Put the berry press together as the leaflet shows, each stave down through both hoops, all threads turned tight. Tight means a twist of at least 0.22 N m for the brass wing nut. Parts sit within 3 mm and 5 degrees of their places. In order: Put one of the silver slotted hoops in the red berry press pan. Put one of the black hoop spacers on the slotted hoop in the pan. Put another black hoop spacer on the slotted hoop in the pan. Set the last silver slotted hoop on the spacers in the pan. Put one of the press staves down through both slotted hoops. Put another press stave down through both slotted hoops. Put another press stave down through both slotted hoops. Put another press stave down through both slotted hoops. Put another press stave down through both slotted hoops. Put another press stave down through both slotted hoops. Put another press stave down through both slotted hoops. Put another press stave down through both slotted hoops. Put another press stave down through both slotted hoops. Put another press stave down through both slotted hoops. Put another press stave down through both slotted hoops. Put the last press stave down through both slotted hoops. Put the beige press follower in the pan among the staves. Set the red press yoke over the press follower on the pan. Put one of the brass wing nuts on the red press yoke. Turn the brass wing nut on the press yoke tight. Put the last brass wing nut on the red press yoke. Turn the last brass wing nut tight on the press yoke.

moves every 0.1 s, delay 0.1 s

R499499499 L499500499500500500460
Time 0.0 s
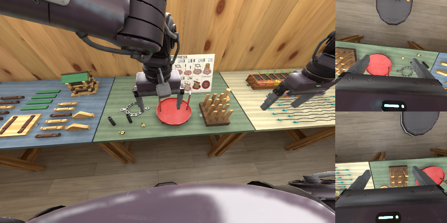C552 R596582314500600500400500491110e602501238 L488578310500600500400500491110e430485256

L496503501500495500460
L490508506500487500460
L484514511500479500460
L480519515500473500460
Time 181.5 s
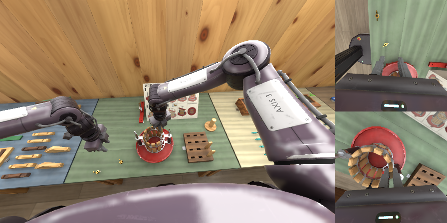C552 R485655333501600500583500556009e544541312 L416645303500600501494499600034e369545255

R502514499
R502510499
R502506499
hold
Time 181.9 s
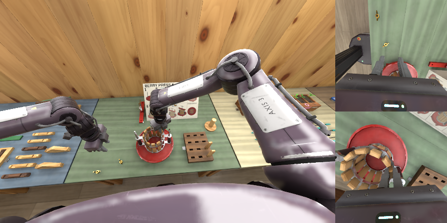C552 R486661333500600500583500556009e542546312 L416645303500600501494499600034e368545255

hold
R501499499
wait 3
R501499499500500500512
hold
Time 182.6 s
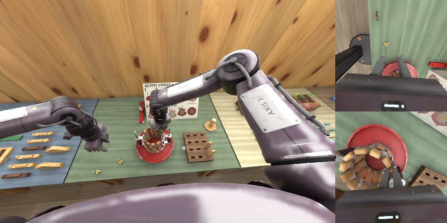C552 R486661333500600500583500556009e542546312 L416645303500600501494499600034e369545255

hold
hold
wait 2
R501496499
R501487499500502500500
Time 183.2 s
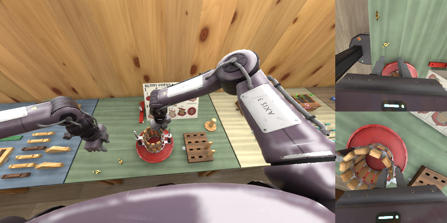C552 R485661333500600500583500556021e542546312 L416645303500600501494499600034e369545255

R502476499500507500500
R504468498500516500500
R506463498500523500500
R510462497500528500500
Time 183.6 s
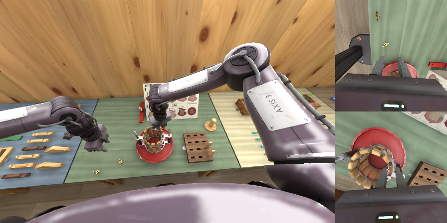C552 R486652333500600500589500546021e545542312 L416645303500600501494499600034e369545255

R516467496500530500500
R523475494500530500500
R530485492500530500508e530494496
R539498490500531500500
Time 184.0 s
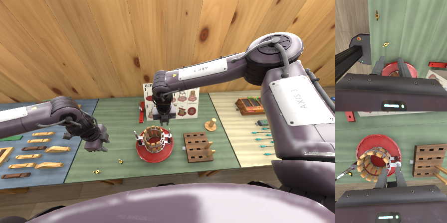C552 R492638331500600500600500503021e557537311 L416645303500600501494499600034e369545255

R547508488499531500500
R551513486499530500500
R551514486500530500500
R551514487500530500500
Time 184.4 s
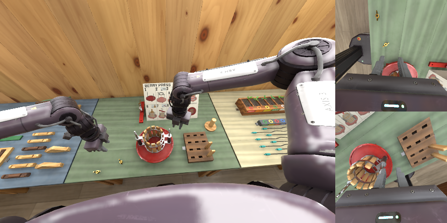C552 R511640327500600500591500458029e575539307 L416645303500600501494499600034e368545255

R551513487500530500500e542510479
R550513487500531499500e539509477
R550514487500531499500e539510473
R551515486500530500500e537511469
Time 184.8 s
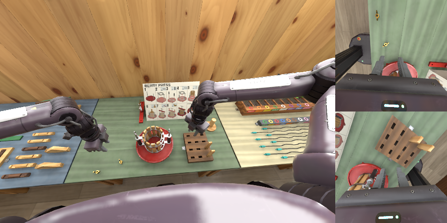C552 R535647320500600500557500418029e599545294 L416646303500600501494499600034e368545255

R548514487500529500500e534515467
R543514489500527500500e530518467
R535515490499523500500e521516474
R521515495500515500500
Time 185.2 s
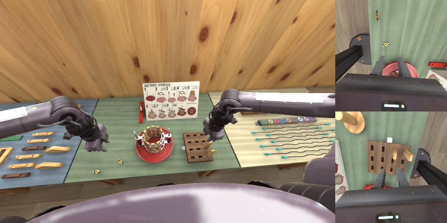C552 R553653316500600500522500402029e610550282 L416645303500600501494499600034e368545255

R508514498500508499500
R502507499
hold
hold
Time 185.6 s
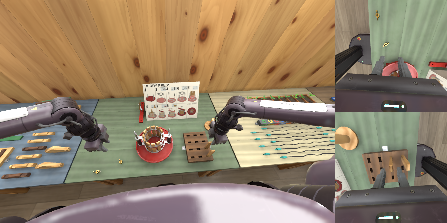C552 R559659315500600500506500400029e612554279 L416646303500600501494499600034e368545256

R500499498
hold
hold
R499500499
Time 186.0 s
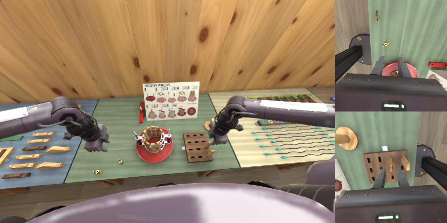C552 R559659314500600500507500400029e613554279 L416646303500600501494499600034e368545255

hold
hold
hold
R500508498
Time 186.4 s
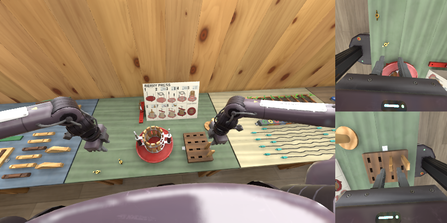C552 R559659314500600500507500400029e613554279 L416646303500600501494499600034e368545255

R499517499501501500500
R499520499
R500517499500500500471
R500510499
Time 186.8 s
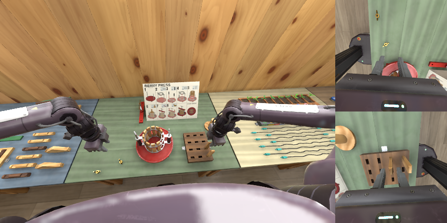C552 R558666314500600500506500400029e611556281 L416646303500600501494499600034e368545255

hold
hold
hold
hold
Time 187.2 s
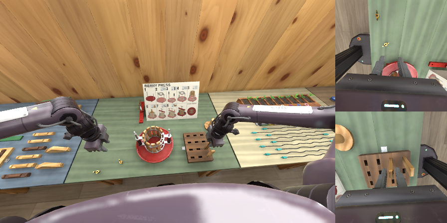C552 R558668314500600500506500400015e611557281 L416646303500600501494499600034e368545255

hold
hold
R500497499
R500487499
R500475499
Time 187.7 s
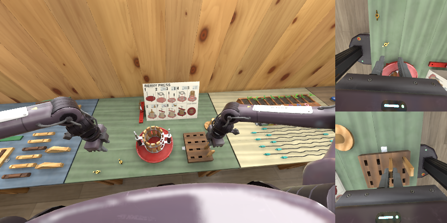C552 R558667314500600500506500400009e611557281 L416646303500600501494499600034e368545255

R501471499
R500471499
R498466499e503488495
R497461499500499500500e501487496
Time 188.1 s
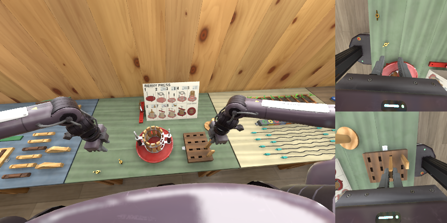C552 R558656314500600500506500400009e613553277 L416646303500600501494499600034e368545255

R492456500500496500500e499485499
R485453499500493500500e496483504
R475455500500490500500e487475515
R467462500499487500500e477468524
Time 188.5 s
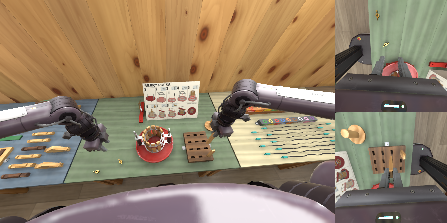C552 R555636315500600501512501401009e614546276 L416645303500600501494499600034e368545255

R459471501499483500500e470467529
R453478502500481500500e464467530
R451481501500480500500e459469528
R452481501500480501500e459475524
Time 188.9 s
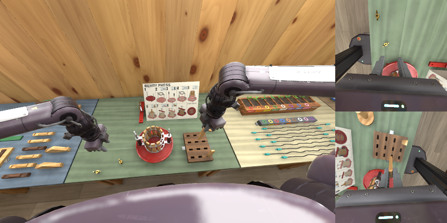C552 R535622316500600500539500408009e597529290 L416646303500600501494499600034e368545255

R452481501500480501500e460481521
R453481501500480501500e459484519
R453481501500480501500e458484515
R453481501500480501500e457487513
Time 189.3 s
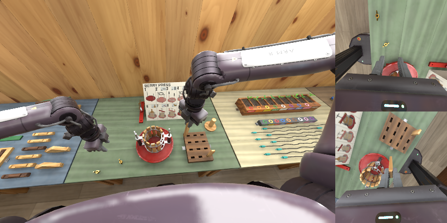C552 R516615317500600500562500422009e584523297 L416645303500600501494499600034e368545255

R453484501500480500500e456490511
R455489501500481500500e456491508
R463502501501484501500
R472516500501488501500
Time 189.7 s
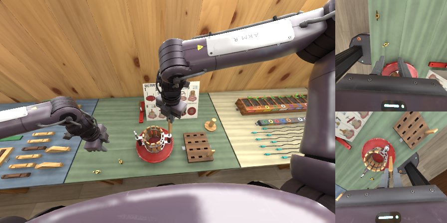C552 R495608318500600499583499444009e565517301 L416645303500600501494499600034e368545255

R483529500500492501500
R492535500500496501500
R498531499500498500500
R500522498
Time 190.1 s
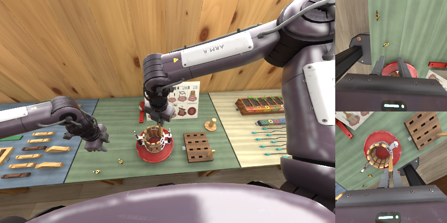C552 R486619319500600500589500455009e555522306 L416645303500600501494499600034e369545255

R501511499e499511505
hold
hold
hold
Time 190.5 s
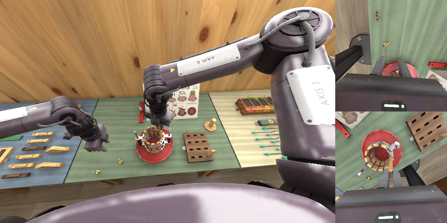C552 R486626319500600500590500456009e554527308 L416645303500600501494499600034e368545255

hold
hold
R502499499
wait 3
R502510499
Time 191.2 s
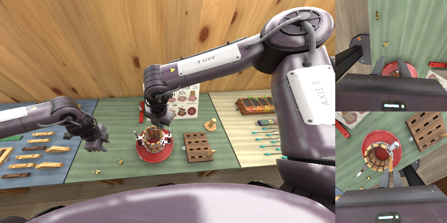C552 R486626319500600500590500456009e554527308 L416645303500600501494499600034e368545255

R502519499
R502521499501500500500
R502519498
R502518498
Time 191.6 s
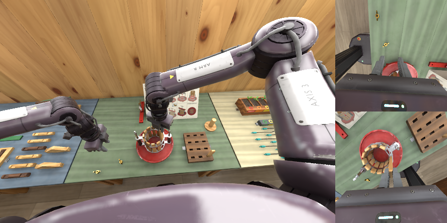C552 R486633319500600500590500456009e553530309 L416645303500600501494499600034e368545255

R501520498
R501526499
R501532499
R502534499e491519504
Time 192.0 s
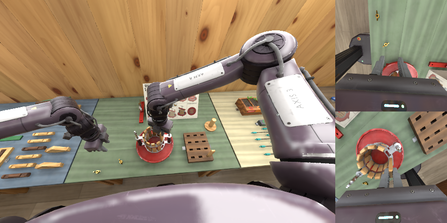C552 R487646318500600500590500456009e550539312 L416645303500600501494499600034e368545255

R502533499e490518503
R501527499
R501520499
R502515499
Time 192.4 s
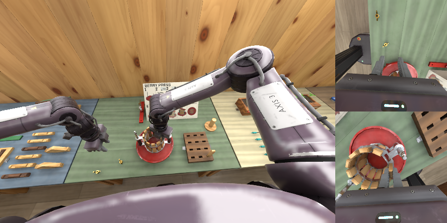C552 R487657318500600500590500456009e548544312 L416645303500600501494499600034e368545255

R502511498
R502505499
R501501499
hold
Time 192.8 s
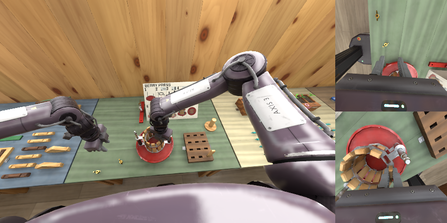C552 R487661318500600500590500456009e547547313 L416645303500600501494499600034e369545255

hold
R502501499500501500512
hold
R502501499500500500500
hold
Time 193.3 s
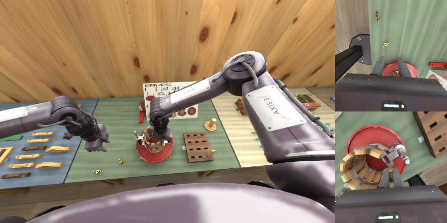C552 R487661319500600500590500455018e547548313 L416645303500600501494499600034e369545255

hold
hold
R501493498
R501483498
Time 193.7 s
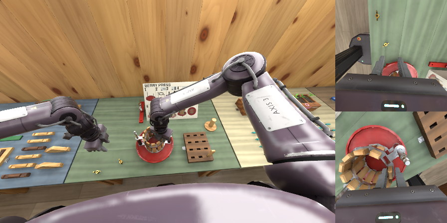C552 R487661318500600500590500456021e547548313 L416645303500600501494499600034e368545255

R506476498500502500500
R515473497500506500500
R528477494500511500508
R542486490500516500500e540490495
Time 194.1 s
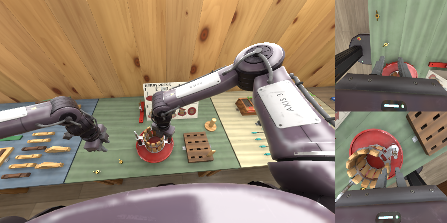C552 R491651318500600500587500450021e552542312 L416645303500600501494499600034e369545255

R551496488500520500500e546494492
R554502488500522500500e549499489
R554504488500522500500
R553504487500521500500e553511481
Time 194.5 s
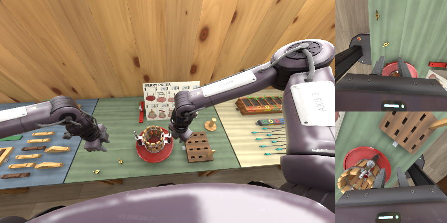C552 R512649313500600501567501426029e572539308 L416645303500600501494499600034e368545255

R553504487500521500500e557518474
R554505487499522500500e556523467
R554505488499522500500
R554505488500522500500e549515454
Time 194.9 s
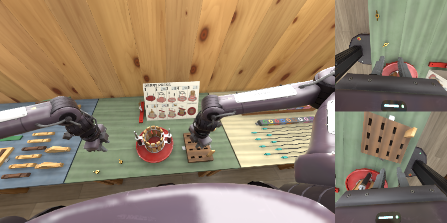C552 R535652307499600500540500408029e596547296 L416645303500600501494499600034e368545255

R551505488500520499500e541517453
R547507489500519499500e532513455
R535509492500514500500e521508465
R520512495500508500500e510505484
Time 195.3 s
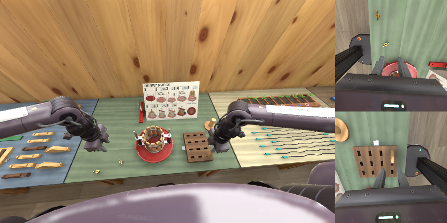C552 R556655303500600500511500401029e614553275 L415645303500600501494499600034e368545255

R509511498e502504496
R502506499500501499500e498503502
R499501500
hold
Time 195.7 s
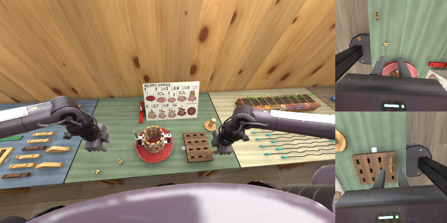C552 R560659302500600500506500400029e617555270 L416645303500600501494499600034e368545255

hold
hold
hold
R499499499
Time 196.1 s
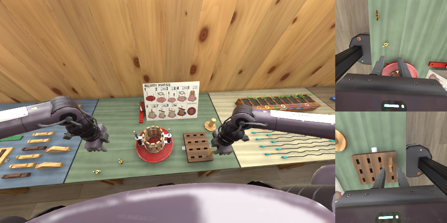C552 R560659302500600500506500400029e617555271 L416645303500600501494499600034e368545256

hold
hold
hold
R500509499
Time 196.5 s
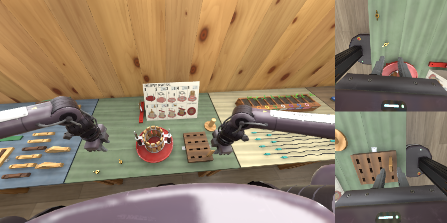C552 R560659302500600500506500400029e617555271 L416645303500600501494499600034e368545255

R500517499
R500520499500499500500e498510506
R500517500500499500471
R500510499
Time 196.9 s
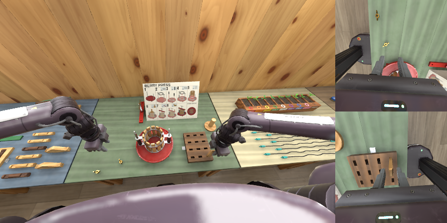C552 R559666302500600500507500400029e616557273 L416645303500600501494499600034e368545255

hold
hold
hold
hold
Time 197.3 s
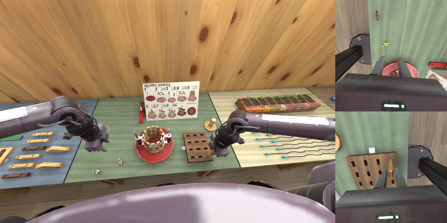C552 R559667302500600500507500400013e616559273 L416645303500600501494499600034e368545255

hold
hold
R500497499
R500486499
R499475499
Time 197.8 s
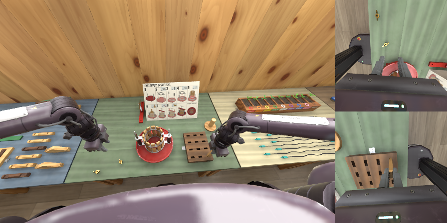C552 R559666302500600500507500400009e616558272 L416645303500600501494499600034e368545255

R497472500500498500500
R493473501500495500500
R482473505500489500500
R472473509500483500500
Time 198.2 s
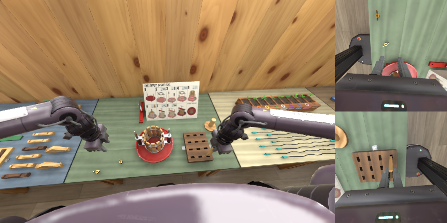C552 R558656303500600500510500401009e617556271 L416645303500600501494499600034e368545256

R464471511500478500500
R460468511500476500500e473482537
R459466511500475500500e467471537
R460466511500475500500e465461532
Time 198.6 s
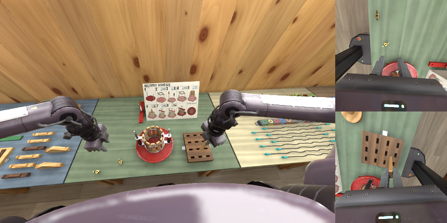C552 R543643307500600500540500408009e609550284 L416645303500600501494499600034e368545255

R461466511500475500500e462460526
R461466512500475500500e461463521
R461466512500475501500e463470516
R461466512500476501500e463470511
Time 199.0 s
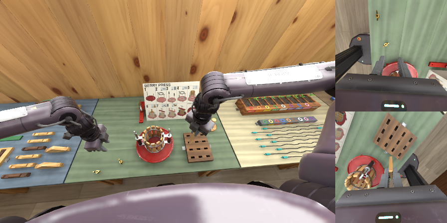C552 R526628313501600500572500430009e593534296 L416645303500600501494499600034e368545255

R461467511500476501500e461468507
R461466512500475500500e461472505
R462466512500475500500e462479504
R462469511500476501500e463482502
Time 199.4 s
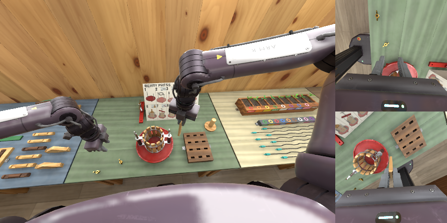C552 R509613319500600500592500462009e576520299 L416646303500600501494499600034e368545255

R466478510500478501500
R471491509500481500500
R478511507500485500500
R484529505501489501500
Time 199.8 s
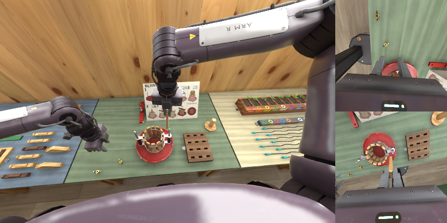C552 R493604324500600499600499495009e561514301 L416646303500600501494499600034e368545255

R491539503501493501500
R497541501
R500534499500499501500
R501523498
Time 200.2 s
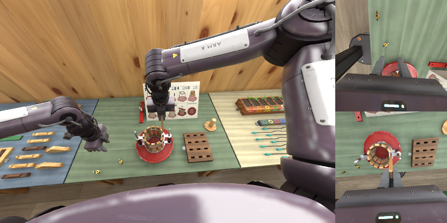C552 R488619326500600500600500506009e555522305 L416646303500600501494499600034e369545255

R501511498
hold
hold
hold
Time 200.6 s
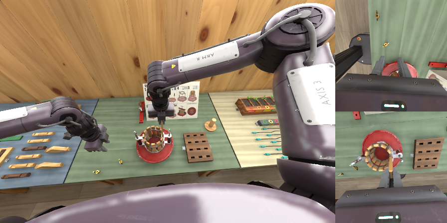C552 R488626326500600499600500507009e554526307 L416645303500600501494499600034e368545255

hold
hold
R502499499
R503499499
hold
